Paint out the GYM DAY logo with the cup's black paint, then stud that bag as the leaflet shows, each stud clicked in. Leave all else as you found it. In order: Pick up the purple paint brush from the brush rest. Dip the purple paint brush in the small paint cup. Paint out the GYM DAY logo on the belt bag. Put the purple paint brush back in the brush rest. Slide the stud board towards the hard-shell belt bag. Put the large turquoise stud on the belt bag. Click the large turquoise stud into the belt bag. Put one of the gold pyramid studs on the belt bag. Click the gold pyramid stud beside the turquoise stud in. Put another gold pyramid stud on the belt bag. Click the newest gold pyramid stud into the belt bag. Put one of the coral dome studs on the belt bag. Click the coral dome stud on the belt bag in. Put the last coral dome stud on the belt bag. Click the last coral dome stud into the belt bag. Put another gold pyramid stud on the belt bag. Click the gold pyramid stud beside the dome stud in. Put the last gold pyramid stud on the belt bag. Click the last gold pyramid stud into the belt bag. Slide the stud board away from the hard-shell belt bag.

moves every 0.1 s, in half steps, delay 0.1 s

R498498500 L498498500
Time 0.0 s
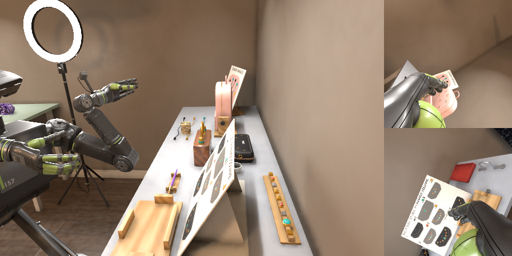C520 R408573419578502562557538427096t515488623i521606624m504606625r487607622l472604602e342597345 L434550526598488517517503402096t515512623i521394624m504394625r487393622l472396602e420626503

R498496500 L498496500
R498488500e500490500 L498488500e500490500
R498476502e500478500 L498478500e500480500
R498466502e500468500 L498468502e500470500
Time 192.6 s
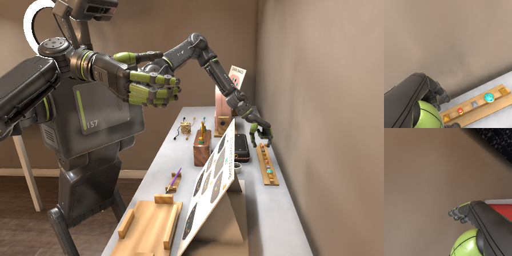C520 R485517381594502535532538413096t515488623i521606624m504606625r487607622l472604602e399542330 L565618504497597474401500512023t515480625i515426626m506457574r490460566l479461560e501516549

hold
L498498500
hold
hold
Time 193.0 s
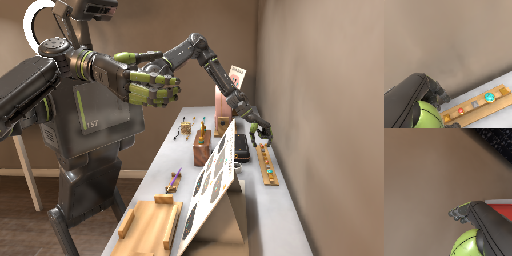C520 R485517381594502535532538413096t515488623i521606624m504606625r487607622l472604602e399542330 L565618505497597474401500512023t515480625i515426626m506457574r490460566l479461560e501516549

Le496506506
Le492512510
Le492516510
Le490512510
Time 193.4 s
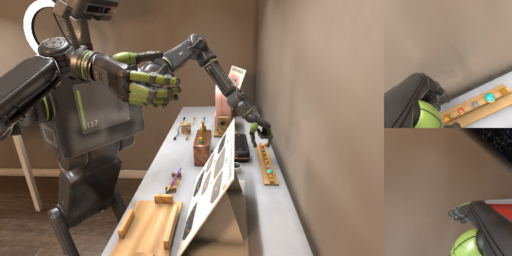C520 R485517381594502535532538413096t515488623i521606624m504606625r487607622l472604602e399542330 L565618505497597474401500512023t515480625i515426626m506457574r490460566l479461560e499518551

Le488512512
Le490518512
L496498500e486520514
Le486522514
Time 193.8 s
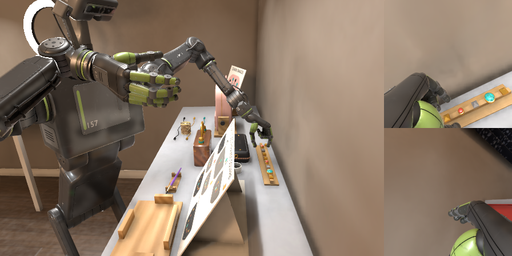C520 R485517381594502535532538413096t515488623i521606624m504606625r487607622l472604602e399542330 L565618504497597474401500512023t515480625i515426626m506457574r490460566l479461560e497521554

Le482524516
Le482526516
Le484528514
Le482530514
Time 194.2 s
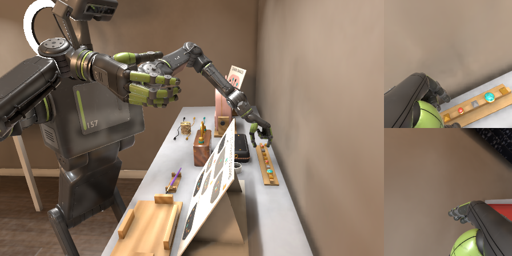C520 R485517381594502535532538413096t515488623i521606624m504606625r487607622l472604602e399542330 L565618504497597474401500512023t515480625i515426626m506457574r490460566l479461560e493527557

L496498502
L496498500
hold
hold
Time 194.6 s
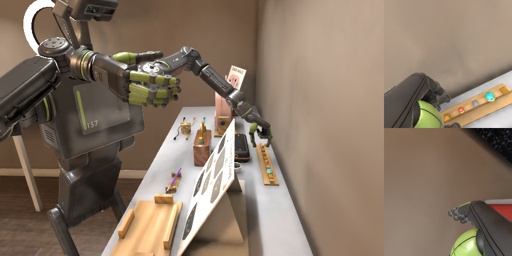C520 R485517381594502535532538413096t515488623i521606624m504606625r487607622l472604602e399542330 L565618505497597474401500512023t515480625i515426626m506457574r490460566l479461560e492529558

hold
L500498494 B500500501
L500496490 B500501503
L500496488500502500500 B499501505
